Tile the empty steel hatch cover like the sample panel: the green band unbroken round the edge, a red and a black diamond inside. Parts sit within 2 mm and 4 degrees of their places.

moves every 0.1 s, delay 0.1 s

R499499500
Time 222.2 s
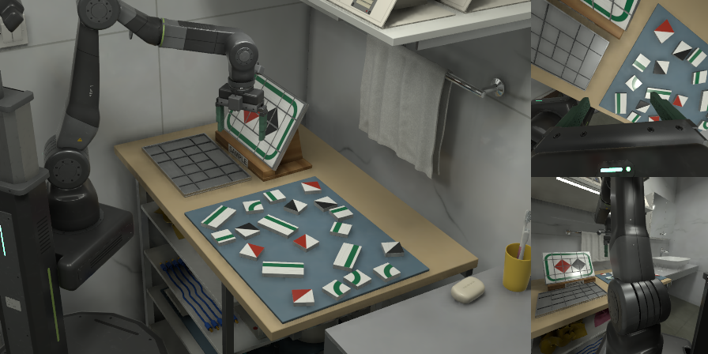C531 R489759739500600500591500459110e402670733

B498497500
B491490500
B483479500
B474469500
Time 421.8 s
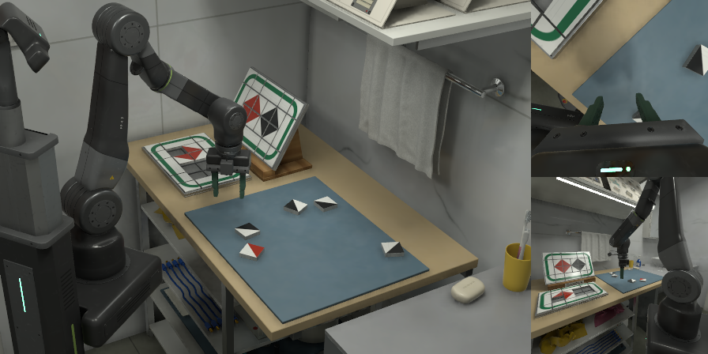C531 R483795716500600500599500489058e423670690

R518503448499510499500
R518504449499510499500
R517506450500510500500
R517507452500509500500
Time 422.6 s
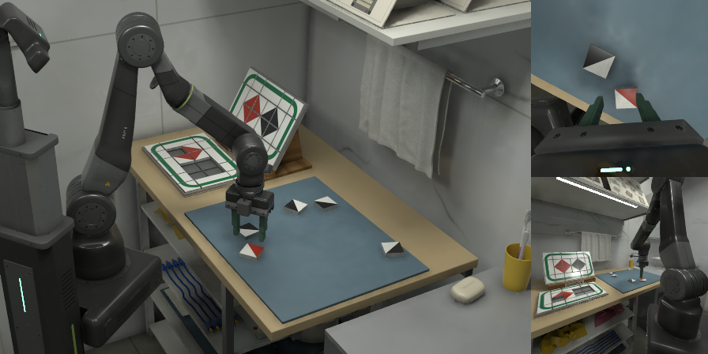C531 R497800676499600501593501463058e436672680

R501510495499501500500
R500510499
R500509501
R499507501
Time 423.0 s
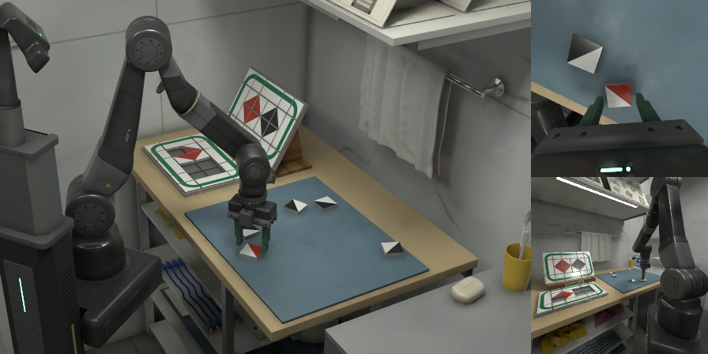C531 R498805672500600500592500461058e441674679

R499505500
R499503500
hold
hold
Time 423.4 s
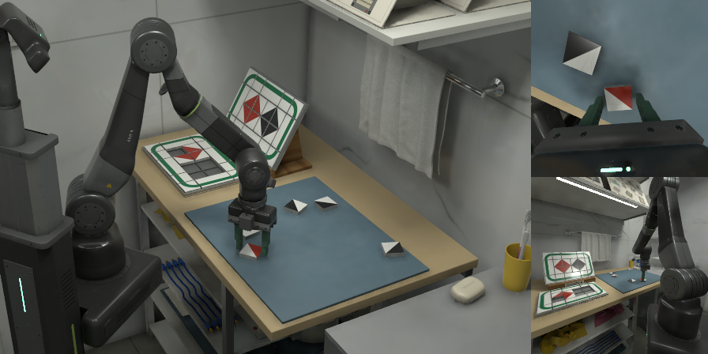C531 R498807672500600500592500461058e442675680

hold
hold
hold
R499500501
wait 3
R499500501500500500460
R499500501500500500460
R499499500500500500460
R499499500500500499460
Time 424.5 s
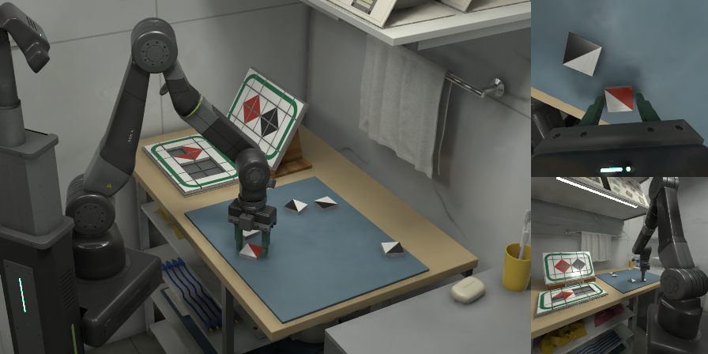C531 R498807673500600500592500461048e443675680

R499499500500500499490
R499499501500500500490
R499495500500500500490
R499487500
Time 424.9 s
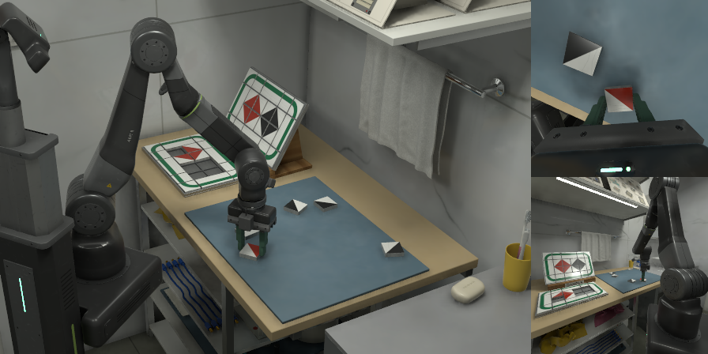C531 R498807673500600500592500461047e442674680

R496482507500501500500
R491481519500503500500
R485485532500505500500
R481488543500506500500
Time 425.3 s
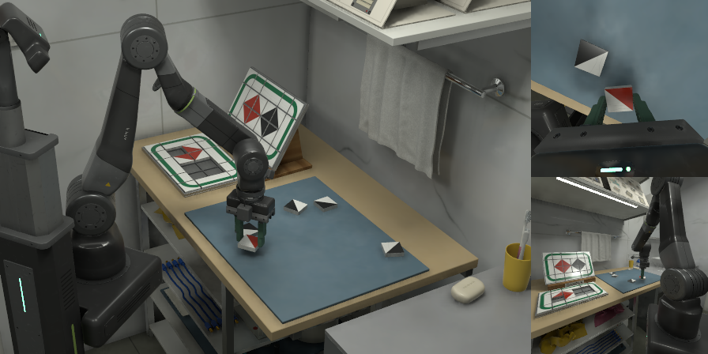C531 R497801676500600500591500459047e436672680

R478492548500506501500
R477494550500507501500
R477495550501507500500
R477496550501507500500
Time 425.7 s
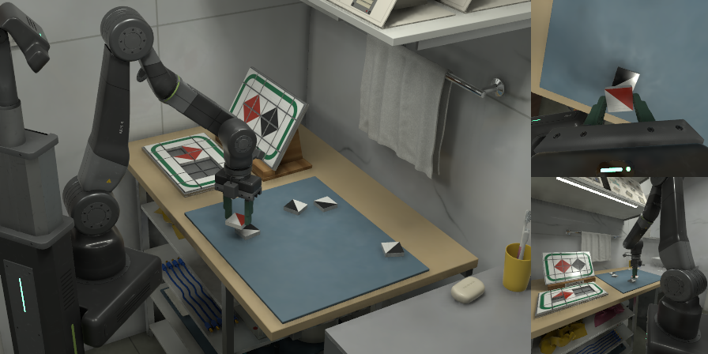C531 R488797695500600499587500450047e426670685

R477497550501507500500
R477498551501507500500
R477498551501507500500
R477498551501507501500
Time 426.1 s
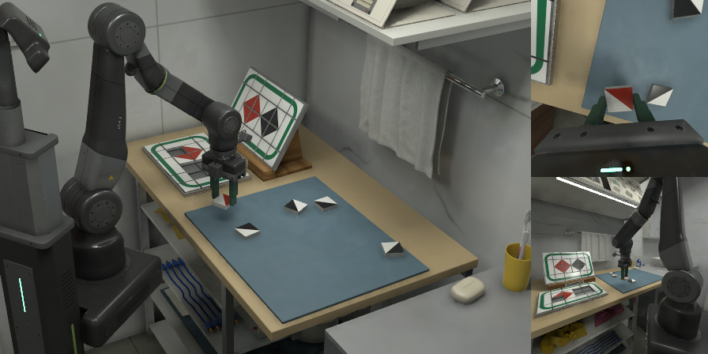C531 R476796719501600499580499441047e419669691

R478499551501507501500
R478500550501507500500
R477500550501507500500
R477500550501507501500
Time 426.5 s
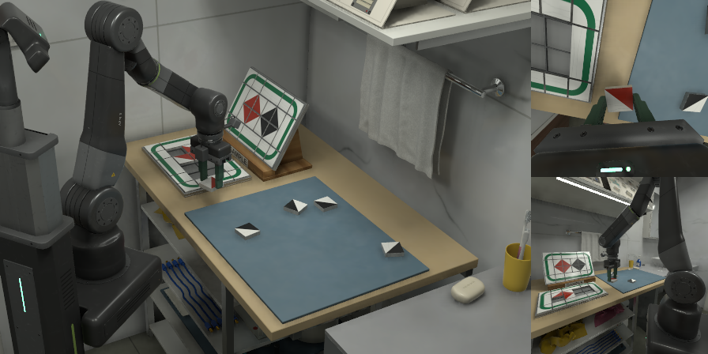C531 R466795740501600499574499433047e417671699

R478501551501507501500
R478502551500507500500
R477502551500507500500
R477502551501507500500
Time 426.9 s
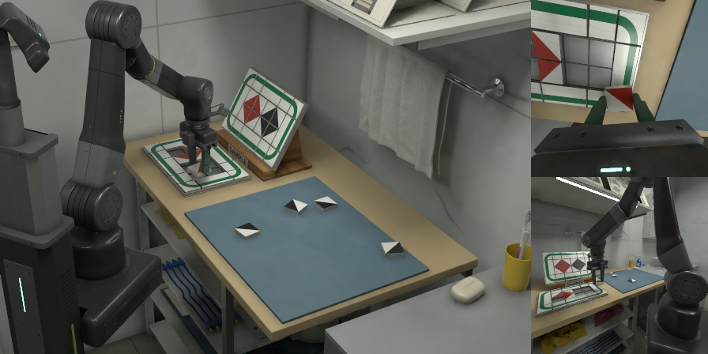C531 R458796759500600499567499426047e416673707

R478503550501507500500
R478504550501507501500
R478505549501507501500
R479505547501507500500
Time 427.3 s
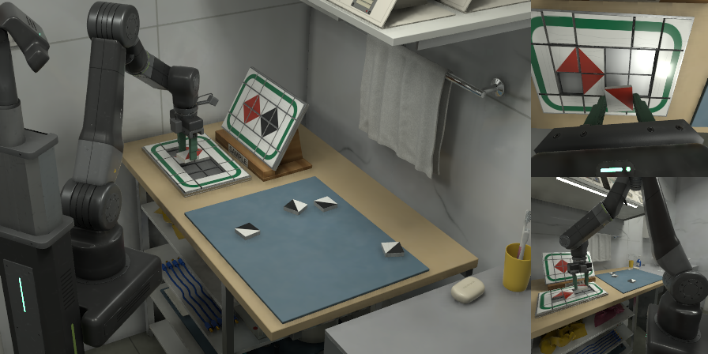C531 R447797781500600499559499419047e413678720

R481506542500506500500
R484507534500505500500
R489508525501504500500
R493509516
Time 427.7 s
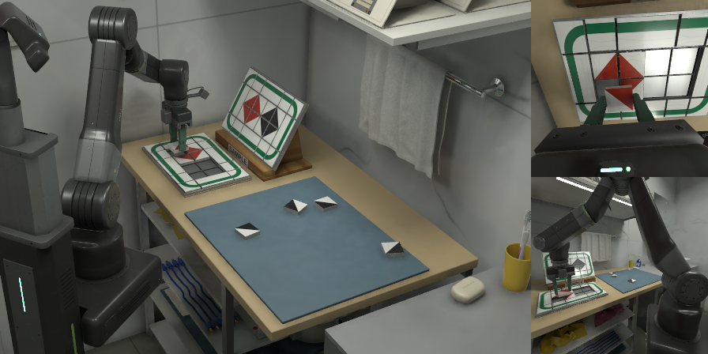C531 R439800799500600499552499414047e411684732

R496507508
hold
hold
R500499499500501500500
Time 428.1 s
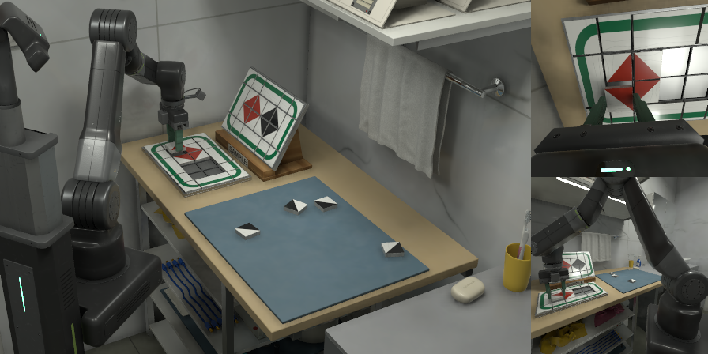C531 R437803803500600500550500413047e410687736

hold
hold
R501501499
R502503499
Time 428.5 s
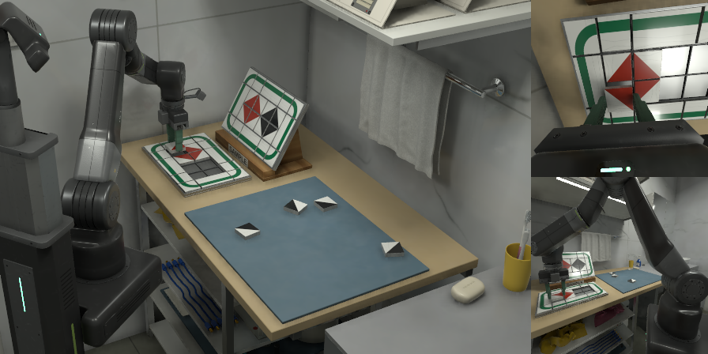C531 R437803803500600500549500413047e410687736

R502505499500501501500
R501505499
R501504499
R500504499
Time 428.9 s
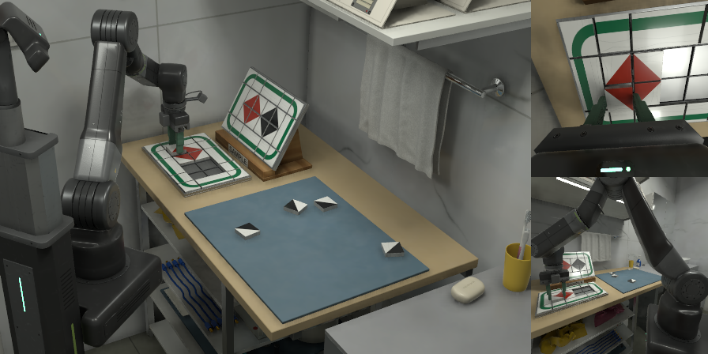C531 R437806803499600500549500413047e411688737

R500503499
R500502499
hold
hold
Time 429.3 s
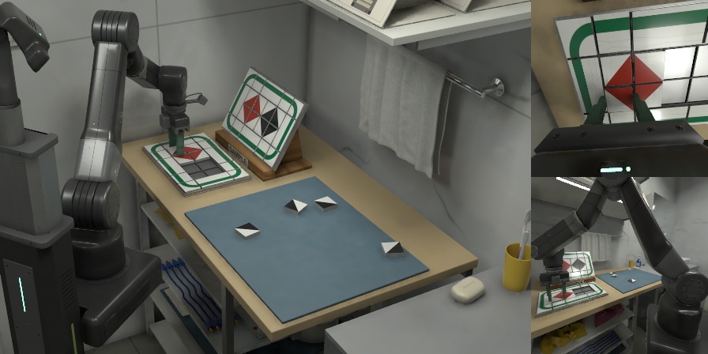C531 R437807803499600500549500413047e411688738

hold
hold
R500500499500500500511
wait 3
R500496499
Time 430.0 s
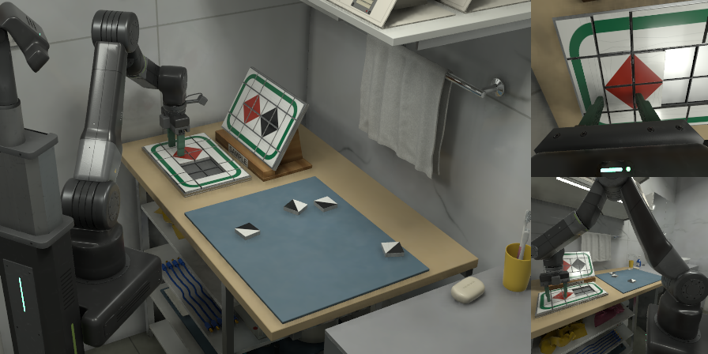C531 R437807803499600500549500413058e411689738

R500488499
R506482495
R517481487
R529483479500499500500
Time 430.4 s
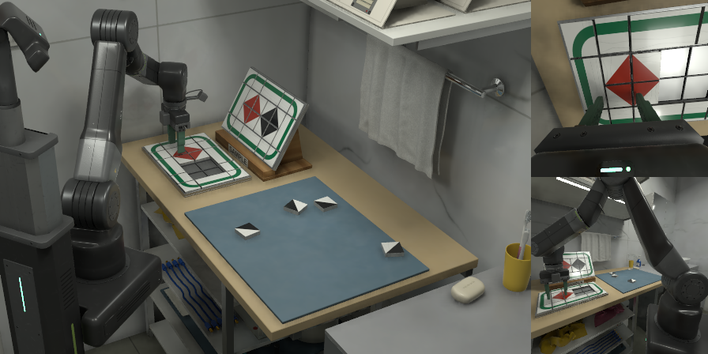C531 R438803803500600500549500413058e411687735

R538487473
R543490470
R545493469
R545493469500499499500
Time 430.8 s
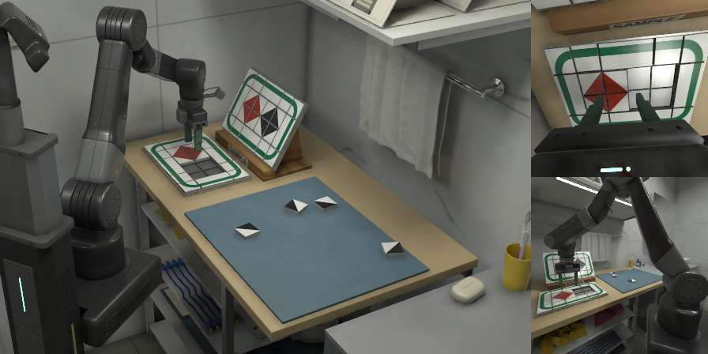C531 R456797791499600500549500413058e420682727

R544495468
R544496468
R544497469500499500500
R544497469
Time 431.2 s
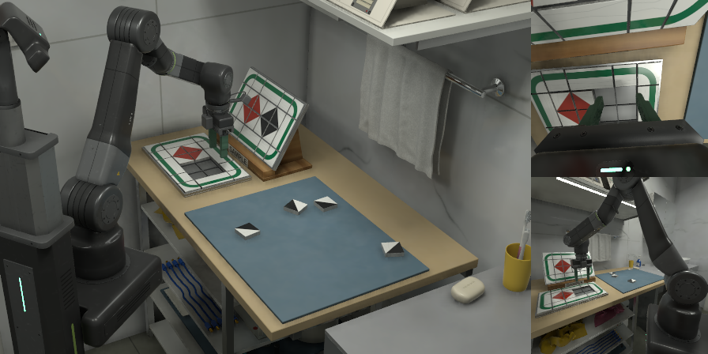C531 R476795778500600500550500414058e428682721

R544498469
R545498469500499499500
R545499469
R544500469
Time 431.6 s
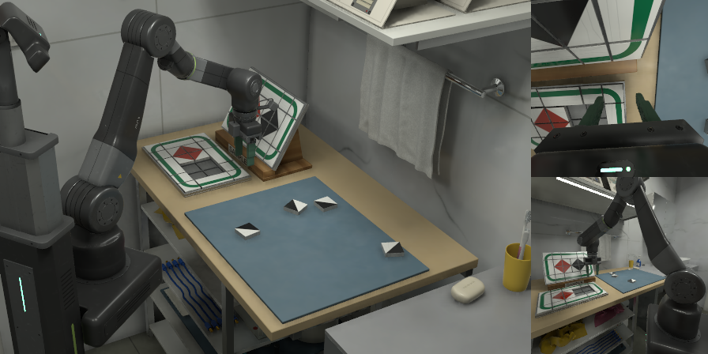C531 R493795767499600500552501414058e435682718

R544500469
R544500469499499499500
R544501469
R543502469500499500500
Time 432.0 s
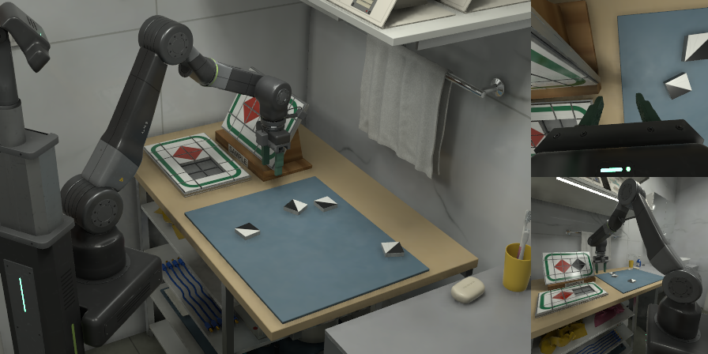C531 R512795754500600500552500415058e446685715

R543504469
R543505470
R542506470500499499500
R537507473
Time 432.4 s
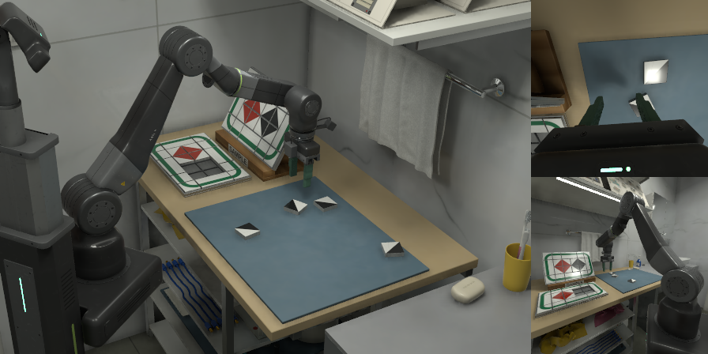C531 R532797742499600500553501415058e458691711

R530508478
R521508485
R513509490
R506510494
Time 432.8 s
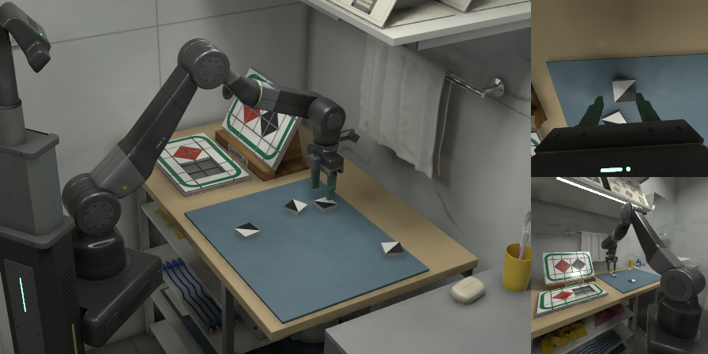C531 R546801732499600500554501416058e469698709

R502509498
R499508500
R498507500
R499506500
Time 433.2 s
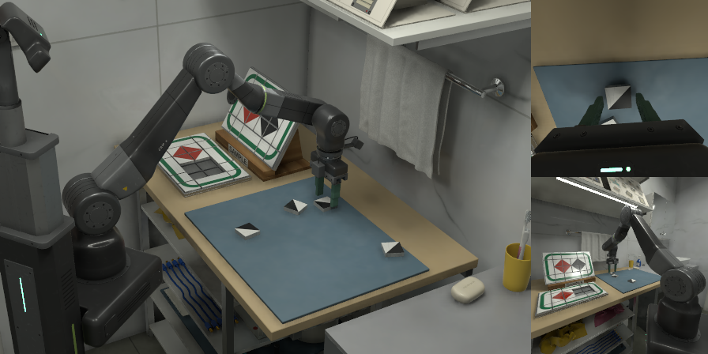C531 R547805731500600500554500416058e470700709

R499504500
R499502500
hold
hold
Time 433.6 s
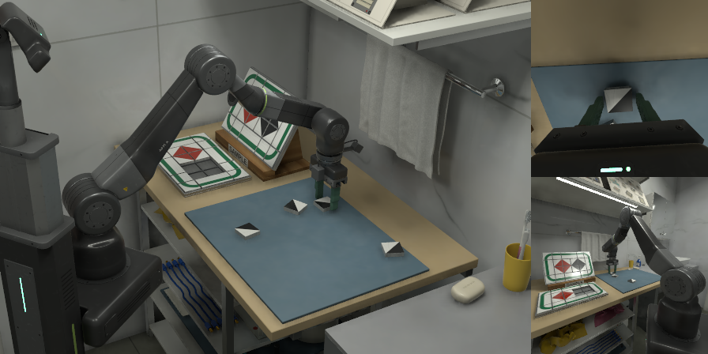C531 R548807731500600500554500416058e471701709

hold
hold
hold
R498498499
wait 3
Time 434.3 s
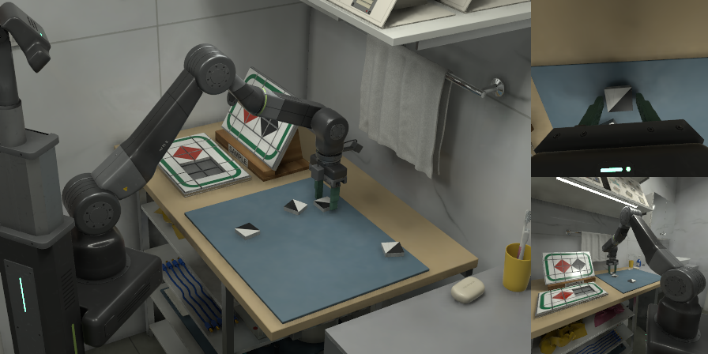C531 R547807731500600500554500416058e471700709

R499499499500500500460
R499499499500500500460
R499499500500500500460
R499499500
hold
R499499499500500500490
R499495499500500500490
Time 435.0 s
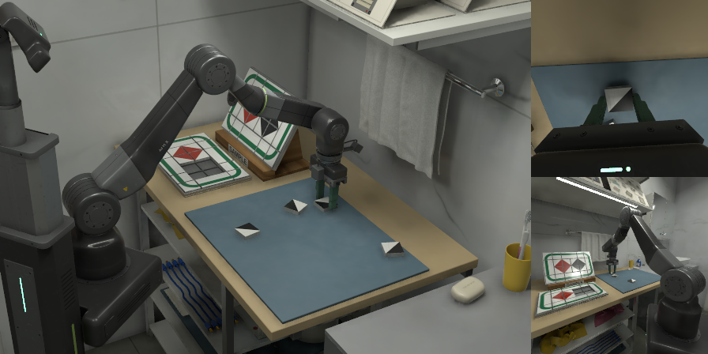C531 R547807731500600500554500416047e471701709

R499488500500500499490
R494481504
R484479510500500500500
R473482517
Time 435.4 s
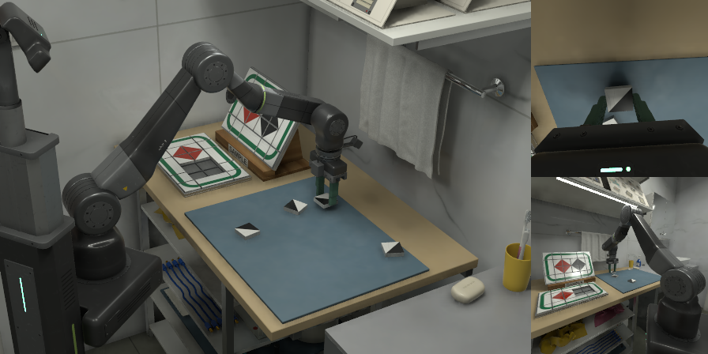C531 R547803732500600500554500416047e469698709

R464486523
R458490528500501500500
R456492529
R456494529
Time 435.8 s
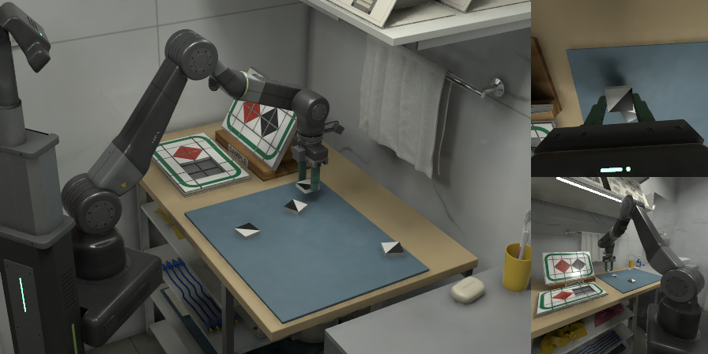C531 R530797743500600500553500415047e455689712

R457496529
R457497529500501500500
R456498528
R456498528
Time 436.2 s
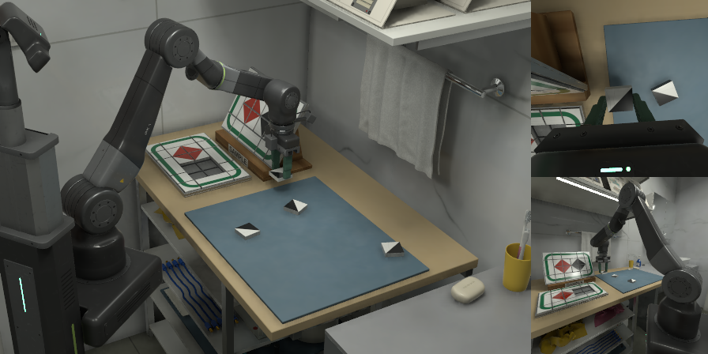C531 R512795755501600500552499415047e444685715

R456499529501501501500
R456500529
R457501529
R457502529500501500500
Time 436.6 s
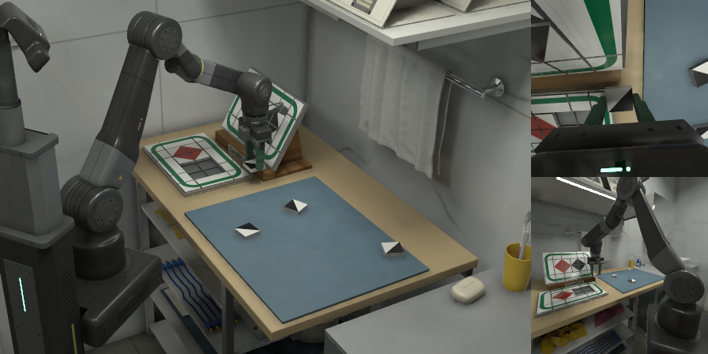C531 R495795765500600500551500414047e437683718

R457503529
R457504528
R459505526
R463507524
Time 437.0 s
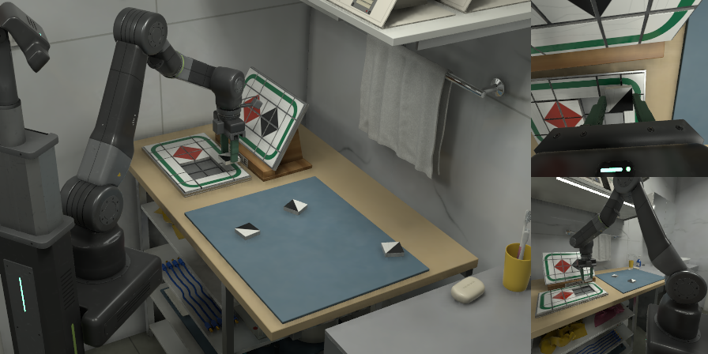C531 R475797779500600500551499414047e426682724

R470508520500501500500
R478509514
R486509508
R493507504
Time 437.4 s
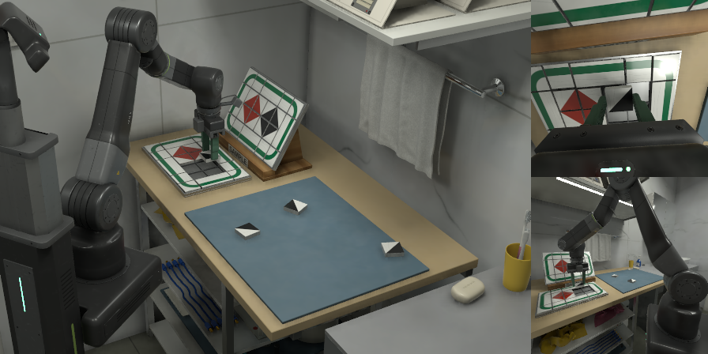C531 R464801786501600499550499413047e422683727

hold
hold
hold
hold
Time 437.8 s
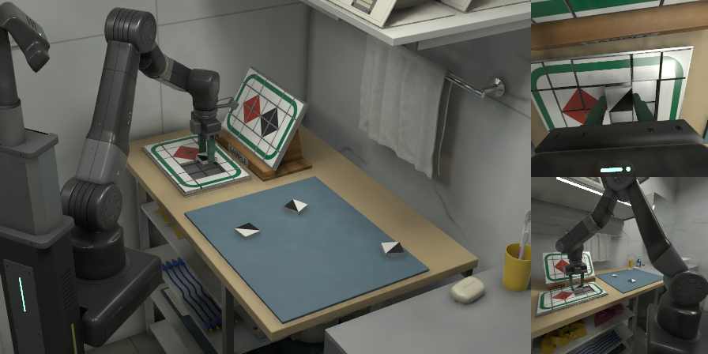C531 R462803787500600500550499413047e422684729

hold
R500500499
hold
hold
R500499499
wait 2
R500502499
R500504499
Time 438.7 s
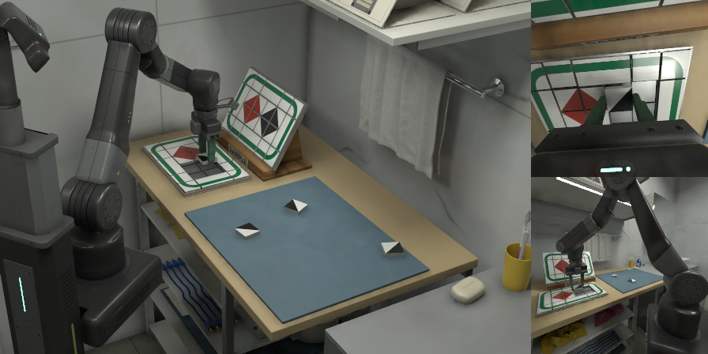C531 R462803787500600500550499413047e422684729

R499505499
R499505499
R499505499
R500504499
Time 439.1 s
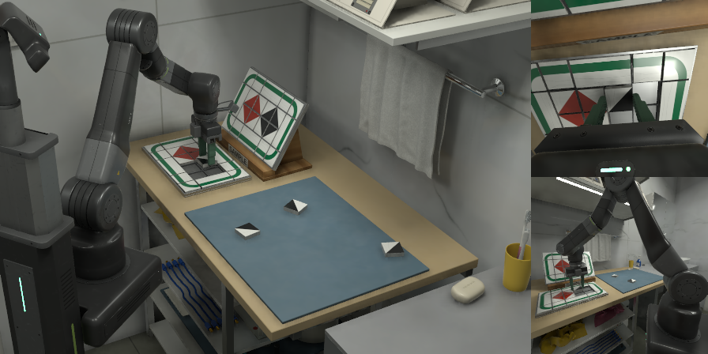C531 R462806787500600500550499413047e422685730

R500503499501500501500
hold
hold
hold
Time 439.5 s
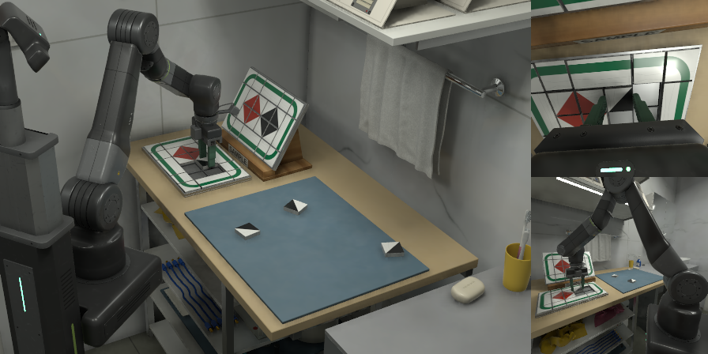C531 R462807787499600500550500413047e423686731

R500500499500500500511
hold
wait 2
R499500500
hold
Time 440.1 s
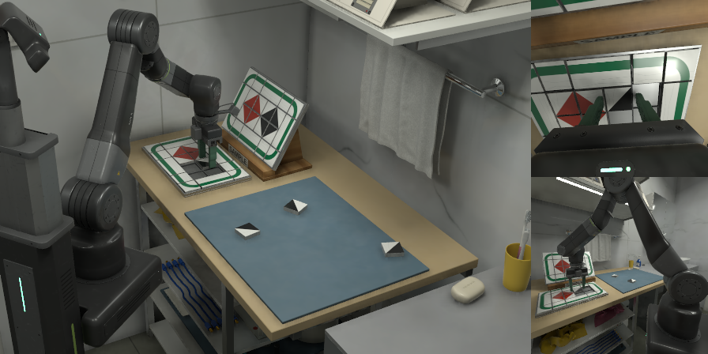C531 R462807787499600500550501413058e423686731

R500496500
R500488499
R506482494500501499500
R515482484500502499500
R526486475500503500500
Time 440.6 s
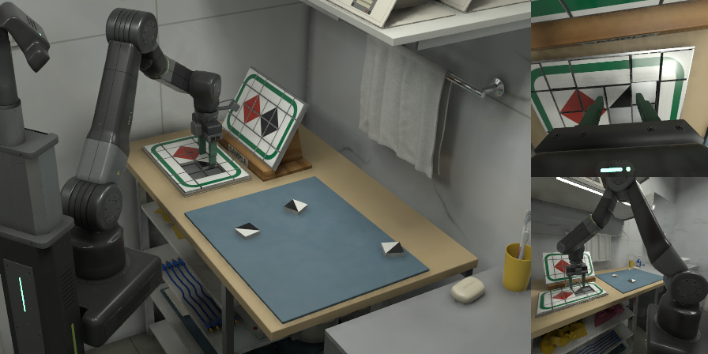C531 R463803786500600500549500413058e422684728

R534488468500503501500
R538491465500503500500
R539493464500503500500
R539494464499504500500
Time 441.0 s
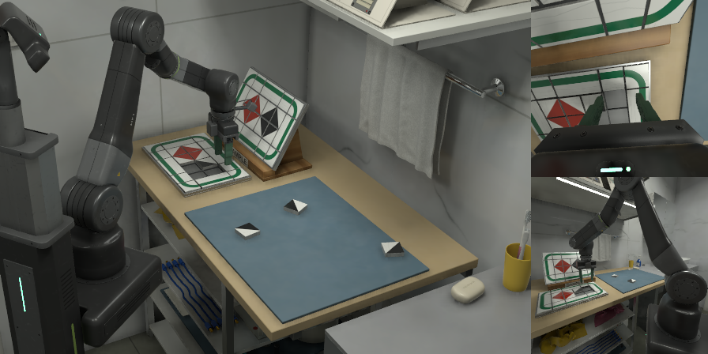C531 R477798774499600500545501411058e428681721

R539495463499504499500
R539496463500504499500
R539496463500504500500
R539497463499504500500
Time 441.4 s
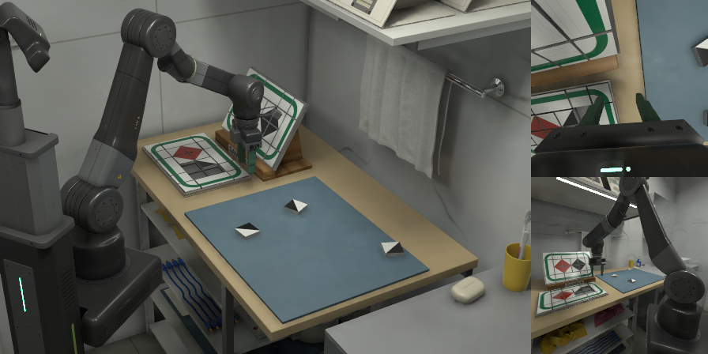C531 R496796757499600501540501408058e438681713

R539497464499503499500
R539497464500503499500
R539498463500504499500
R539499463500504500500
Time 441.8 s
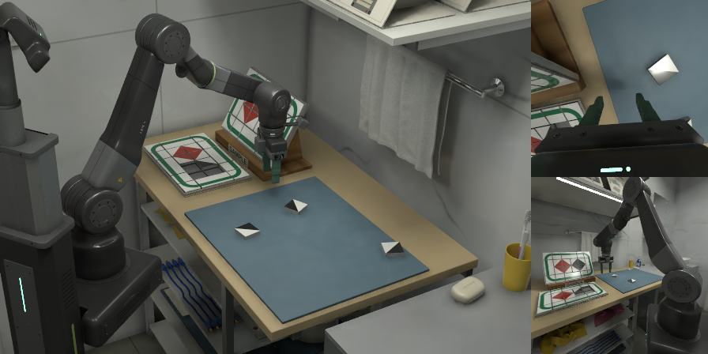C531 R512795744500600500536500407058e445682709

R539498463500504500500
R539498463500504499500
R538499464499504499500
R538500464499503499500
